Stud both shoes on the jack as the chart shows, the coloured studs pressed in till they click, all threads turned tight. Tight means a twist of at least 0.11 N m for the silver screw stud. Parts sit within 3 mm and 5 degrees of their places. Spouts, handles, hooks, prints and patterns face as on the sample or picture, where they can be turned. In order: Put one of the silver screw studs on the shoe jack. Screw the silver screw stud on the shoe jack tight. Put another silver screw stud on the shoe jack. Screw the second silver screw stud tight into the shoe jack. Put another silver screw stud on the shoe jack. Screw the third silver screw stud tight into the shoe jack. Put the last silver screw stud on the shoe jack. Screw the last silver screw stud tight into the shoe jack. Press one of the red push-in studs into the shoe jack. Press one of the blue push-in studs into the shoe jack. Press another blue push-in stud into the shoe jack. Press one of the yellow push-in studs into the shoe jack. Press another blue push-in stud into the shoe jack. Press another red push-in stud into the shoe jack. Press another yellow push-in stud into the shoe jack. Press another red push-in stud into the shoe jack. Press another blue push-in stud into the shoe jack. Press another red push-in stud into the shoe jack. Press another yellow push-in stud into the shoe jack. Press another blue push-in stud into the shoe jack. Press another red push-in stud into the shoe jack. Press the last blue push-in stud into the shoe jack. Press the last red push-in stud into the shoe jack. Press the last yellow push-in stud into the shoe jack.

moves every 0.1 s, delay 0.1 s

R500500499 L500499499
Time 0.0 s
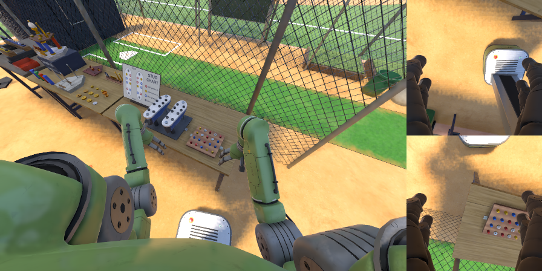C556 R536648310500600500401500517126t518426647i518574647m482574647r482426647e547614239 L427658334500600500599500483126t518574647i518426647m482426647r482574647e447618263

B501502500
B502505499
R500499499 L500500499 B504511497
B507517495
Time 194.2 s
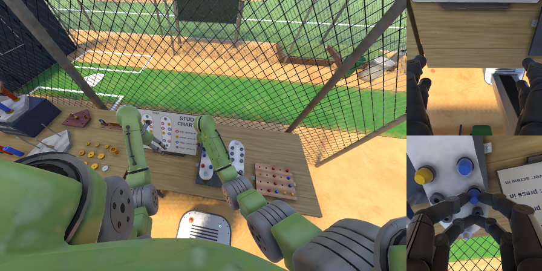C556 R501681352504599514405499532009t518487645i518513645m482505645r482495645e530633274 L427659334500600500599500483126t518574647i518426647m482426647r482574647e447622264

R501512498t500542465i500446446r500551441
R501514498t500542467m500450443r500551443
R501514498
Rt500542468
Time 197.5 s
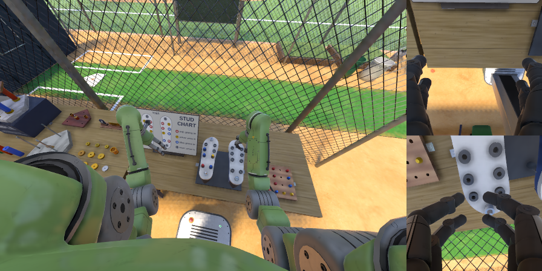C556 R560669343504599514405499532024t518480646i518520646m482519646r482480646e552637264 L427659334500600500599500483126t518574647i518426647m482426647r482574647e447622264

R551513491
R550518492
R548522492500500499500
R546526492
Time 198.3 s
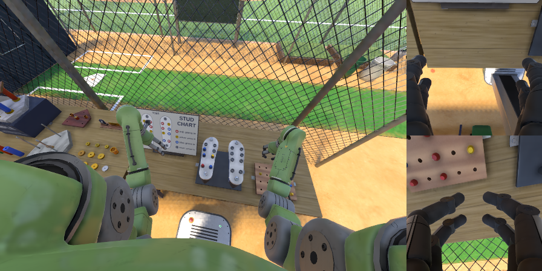C556 R601689338504599513405499532024t518480646i518520646m482519646r482480646e564639262 L427659334500600500599500483126t518574647i518426647m482426647r482574647e447622264

R538536494
R531537495
R522537496
R512531498
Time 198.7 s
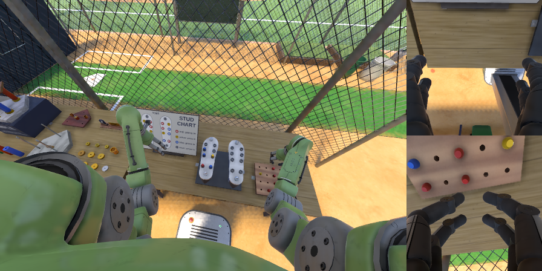C556 R616705335504599513405499532024t518480646i518520646m482519646r482480646e570638264 L427659334500600500599500483126t518574647i518426647m482426647r482574647e447622264

R504523499
R500512499
hold
hold
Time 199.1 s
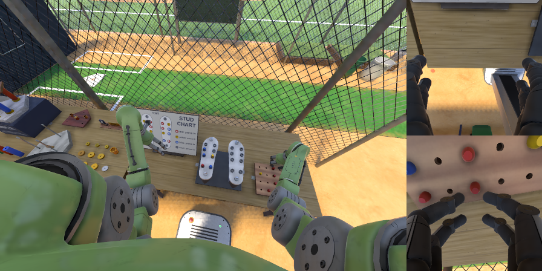C556 R618714335504599513405500532024t518480646i518520646m482519646r482480646e571638265 L427659334500600500599500483126t518574647i518426647m482426647r482574647e447622263

hold
hold
hold
R499500500
hold
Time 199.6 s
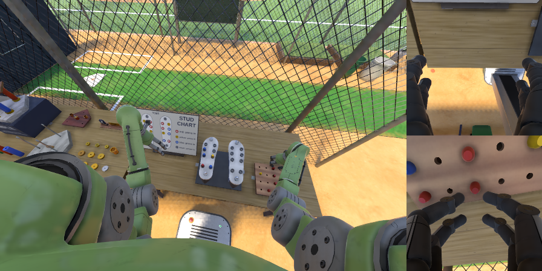C556 R618714335504599513405500532024t518480646i518520646m482519646r482480646e571638265 L427659334500600500599500483126t518574647i518426647m482426647r482574647e447622264

R499499500
hold
hold
R499507499
R499514499
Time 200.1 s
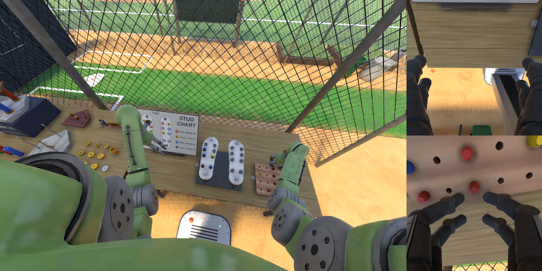C556 R618714335504599513405500532024t518480646i518520646m482519646r482480646e571638265 L427659334500600500599500483126t518574647i518426647m482426647r482574647e447622264

R498515499
R499511499
R499506499
hold
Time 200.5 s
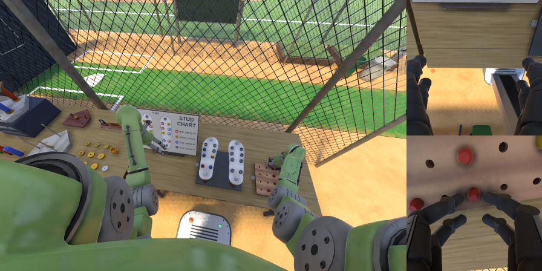C556 R618720335504599513405500532024t518480646i518520646m482519646r482480646e572637266 L427659334500600500599500483126t518574647i518426647m482426647r482574647e447622264

hold
Rt500502500i500498500m500498500r500502500
R500499499t500504500i500496500m500496500r500504500
Ri500496500r500504500
Rt500504500i500496500m500496500r500504500
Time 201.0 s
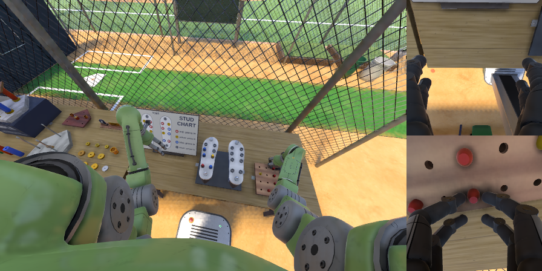C556 R618720335504599513405500532019t518482646i518518646m482517646r482482646e572637266 L427659334500600500599500483126t518574647i518426647m482426647r482574647e447622264

Rt500504500i500496500m500496500r500504500
Rt500504500i500496500m500496500r500504500
Rt500499500i500501500m500496500r500504500
Ri500501500m500496500r500505500
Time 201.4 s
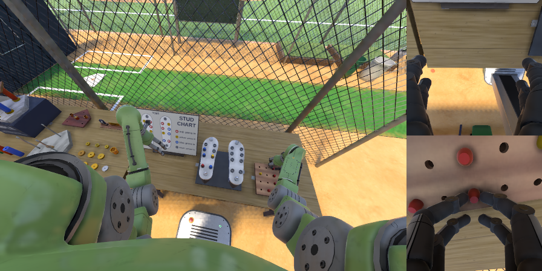C556 R618720335504599513405500532014t518485647i518515647m482512646r482487646e572637266 L427659334500600500599500483126t518574647i518426647m482426647r482574647e447622264

Rm500496500
Rm500496500r500505500
Rm500496500r500505500
Rm500496500r500505500
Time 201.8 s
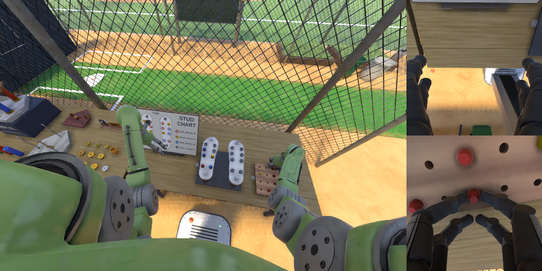C556 R618720335504599513405500532016t518484646i518516647m482508646r482493647e572637266 L427659334500600500599500483126t518574647i518426647m482426647r482574647e447622264

Rt500502499i500497499m500498499r500502499
Rt500505499i500493498m500495498r500505497
Rt500504501i500495500m500497500r500502500
Rt501500500i500498499m500497499r500503499
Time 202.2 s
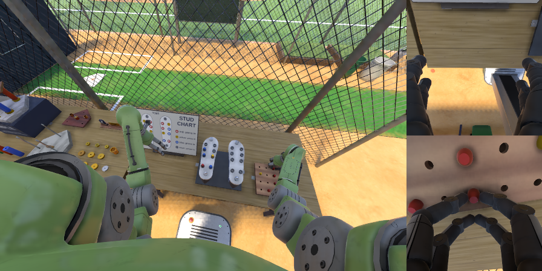C556 R618720335504599513405500532013t518485646i518514646m482507646r482494646e572637266 L427659334500600500599500483126t518574647i518426647m482426647r482574647e447622264

Rt500502499i500495498m500494498r500506498
Rt500502498r500507497
Rt500505498i500493498m500492497r500509497
hold
